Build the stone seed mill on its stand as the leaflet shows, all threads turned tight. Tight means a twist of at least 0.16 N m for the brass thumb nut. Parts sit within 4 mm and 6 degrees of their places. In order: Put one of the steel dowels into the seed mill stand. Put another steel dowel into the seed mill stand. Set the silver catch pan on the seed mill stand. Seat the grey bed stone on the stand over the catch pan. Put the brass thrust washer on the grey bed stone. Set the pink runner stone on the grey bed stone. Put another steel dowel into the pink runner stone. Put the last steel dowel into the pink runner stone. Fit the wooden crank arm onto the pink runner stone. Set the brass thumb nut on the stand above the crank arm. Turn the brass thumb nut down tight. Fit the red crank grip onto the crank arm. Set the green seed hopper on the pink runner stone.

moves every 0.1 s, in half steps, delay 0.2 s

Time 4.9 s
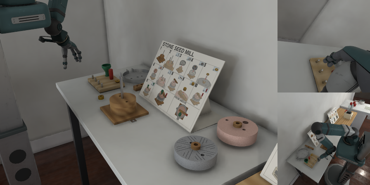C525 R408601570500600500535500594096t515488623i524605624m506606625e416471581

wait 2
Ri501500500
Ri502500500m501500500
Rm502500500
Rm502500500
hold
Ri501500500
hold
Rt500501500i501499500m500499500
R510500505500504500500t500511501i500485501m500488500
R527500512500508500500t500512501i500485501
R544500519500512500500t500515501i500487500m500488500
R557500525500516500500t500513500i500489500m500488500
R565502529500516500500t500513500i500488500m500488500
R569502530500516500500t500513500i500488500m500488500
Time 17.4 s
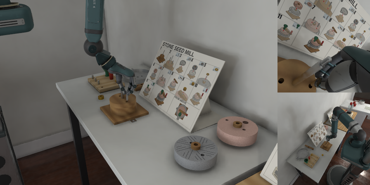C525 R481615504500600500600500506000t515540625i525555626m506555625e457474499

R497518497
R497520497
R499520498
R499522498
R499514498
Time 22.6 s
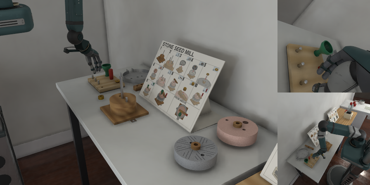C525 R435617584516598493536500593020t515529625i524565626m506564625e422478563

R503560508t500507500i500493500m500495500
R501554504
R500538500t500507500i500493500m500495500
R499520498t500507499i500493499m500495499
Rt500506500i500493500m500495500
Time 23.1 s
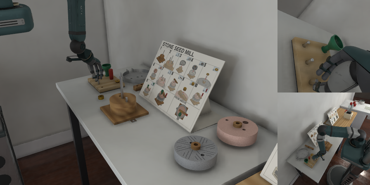C525 R436631586516598493536501593010t515534625i524559626m506560625e423491565

R500500500t500506500i500494500m500495500
Rt500502499i499498499m500500499
Rt501506497i498497498m500499498
Ri499498498
Rt501509498i500498499m500495499
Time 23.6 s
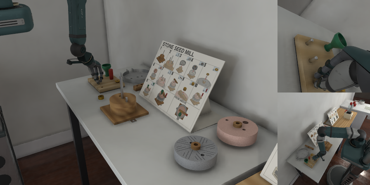C525 R436633586516598493536500593002t515538625i524553626m506557625e423492565

Rt501507499i501500500
R500496500
R500482500i500502500m500496499
R501464497i500502500
R509452484500504500500
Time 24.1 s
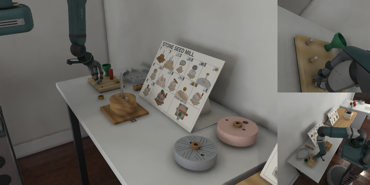C525 R436632586516598493536500593000t515539625i524549625m506557626e423491565

R520448464500510500500
R532456439500516500500
R545466420500522500500
R552472409500528500500t501508498m500495498
R552476404500530500500
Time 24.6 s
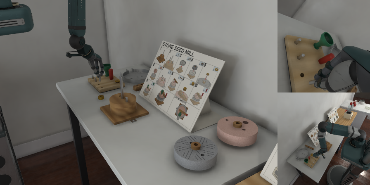C525 R441620576516598492545500590000t515539625i523549625m507557626e430479558

R552480404500530500500m499494497
R554482404500530500500
R555484401498530501500t500508497
R555486399497532499500
R555488399499532498500
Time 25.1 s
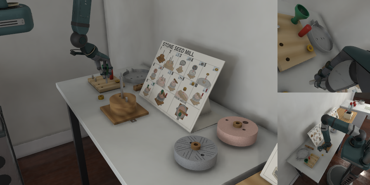C525 R454614551512599489568500574000t515539625i523549625m506557626e444474540

R555490401499532498500
R552496404498530501500
R547502413498526501500
R535510435500520500500
R520514459500512500500
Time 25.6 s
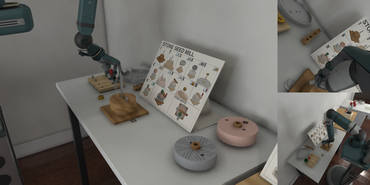C525 R468612526508599485586500552000t515539625i523549625m506556626e454472518

R510510480
R504502492499502498500
hold
R499500498
R500502500
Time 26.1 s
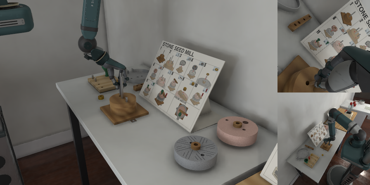C525 R472614519508599485590500544000t515539625i523549625m506556626e455474514

R499506503500498500500
R496512506
R497514505
R499514503
R499514498
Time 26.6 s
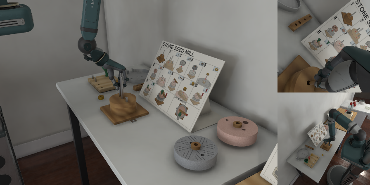C525 R471616519508598485589500545000t515539625i523549625m506556626e456477514

R499516496
R499518498
R499516498
R499510498
hold
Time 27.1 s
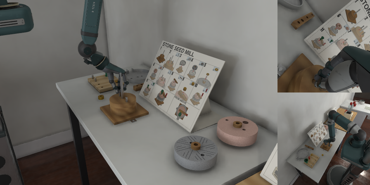C525 R471620519508598485589500545000t515539625i523549625m506556626e457481514

R500500500500500500500
hold
Rt499506498m500496498
Rt500502499i500501500m500499499
Rt500499500m500501500
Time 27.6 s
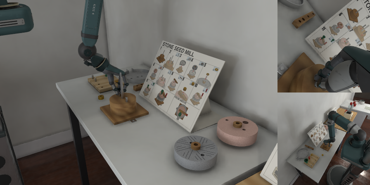C525 R471621519508598485589500545000t515539625i523549625m506556626e457482514

Rt500497500i500504501m500503500
Rt501495500i501506501m500505500
Rt501492499i501518501m500511499
Ri502521500m500509500
Rt500496500i501520498m500502500
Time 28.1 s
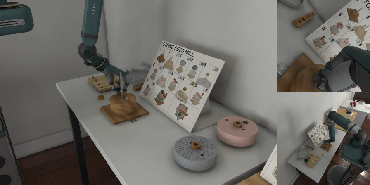C525 R471621519508598485589500545005t515535625i523549625m506561626e457482514

Ri500508498
Ri500499500
Ri500495501
hold
Rm501499500
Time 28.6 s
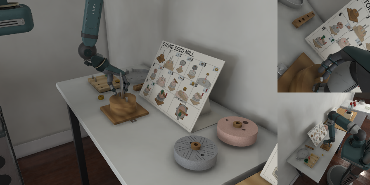C525 R471621519508598485589500545021t515530625i524567625m506565625e457482514

Ri500499500
hold
R500498500
R500482500
R501462504t500502499
R507442521501496502500t500501500i500499500m500499500
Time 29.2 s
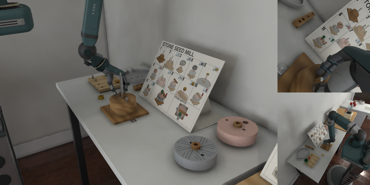C525 R471621519508598485589500545019t515530625i524564625m507564625e457480514

R513430540501494504500
R520426559503492503500i500499500
R524430572503490503500
R525436580504490505500
R526440584504490505500
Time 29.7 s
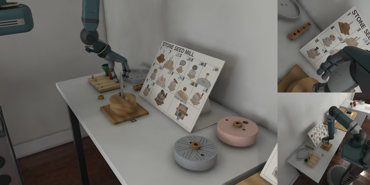C525 R475604529507599487587501550017t515530625i524563625m507563625e449461520

R527440586504492505500
R527442586504492507500
R527444586504494507500
R527446588504496507500
R527446588504496507500
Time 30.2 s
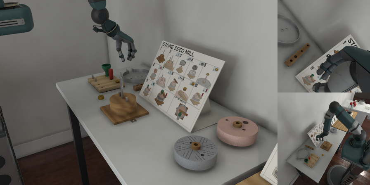C525 R482588551503599490582504557017t515531625i524563625m507563625e438448527

R527446588504496507500
R528448590504498507500
R528450590504498507500
R528452590504498507500
R528452590503500508500
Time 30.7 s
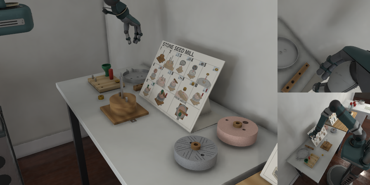C525 R489573575496600494580507559017t515531625i524563625m507563625e431444532

R529454592503500508500
R529454592504500505500
R529456592504500505500
R529458594502500506500
R529462594501498504500
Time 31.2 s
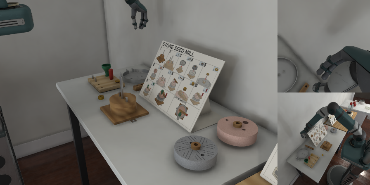C525 R497561599490599496580511560017t515531625i524563625m507563625e430449539

R529466594501498504500
R531472591503500503500
R528482583503500501500
R520498559503498501500
R510512535
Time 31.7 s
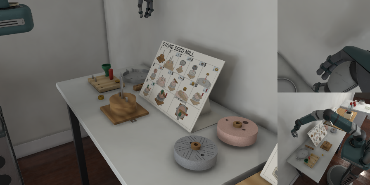C525 R505552623485599496579514560017t515531625i524563625m507563625e433466549

R503510516502500499500
R502502506
hold
hold
hold
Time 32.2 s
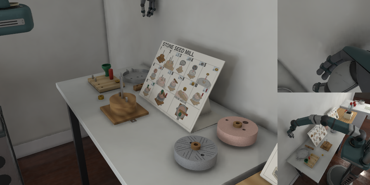C525 R507553630485599497578514561017t515531625i524563625m507563625e434473552

hold
R500500500
R500506500e500508500
R500516500e500516500
R500524500e500524500
R500532500e500532500
R499540498e500540500
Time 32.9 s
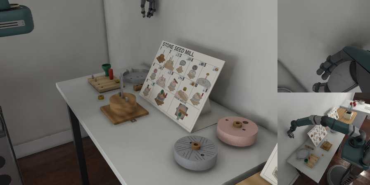C525 R507556630485599497578514561017t515531625i524563625m507563625e434476552

R499546498e500544500
R502550499e500548500
R500552500e503548501
R500546500e500544500
R500542500e500544500
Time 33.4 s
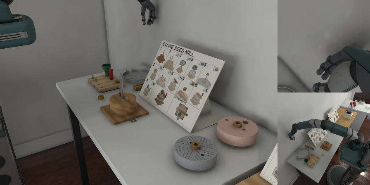C525 R507568630485599497578514561017t515531625i524563625m507563625e434488552

R500542500e500544500
R500542500e500542500
R500540500e500540500
R500538500e500540500
R499540498e500540500
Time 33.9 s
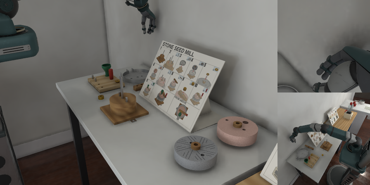C525 R507580630485599497578514561017t515531625i524563625m507563625e434500552

R499544498e500544500
R500546500e500546500
R500546500e500546500
R500542500e500544500
R500542500e500544500
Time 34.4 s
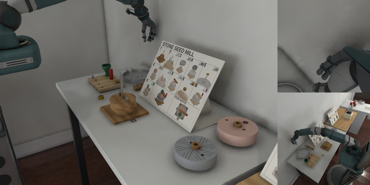C525 R507592630485599497578514561017t515531625i524563625m507563625e434512552

R500542500e500544500
R500544500e500544500
R500544500e500544500
R500544500e500544500
R500542500e500542500
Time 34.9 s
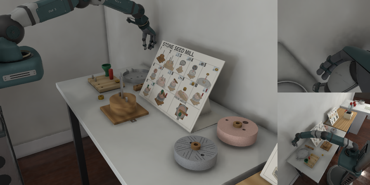C525 R507603630485599497578514561017t515531625i524563625m507563625e434524552

R500540500e500540500
R500538500e500538500
R501536497e500538500
R501540497e500542500
R500544500e500546500
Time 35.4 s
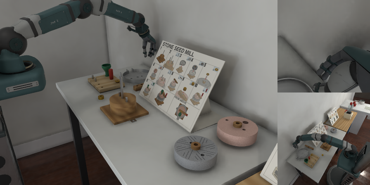C525 R507614630485599497578514561017t515531625i524563625m507563625e434535552

R500544500e500546500
R500540500e500542500
R500532500e499538498
R500524500e500528500
R500516500e500516500
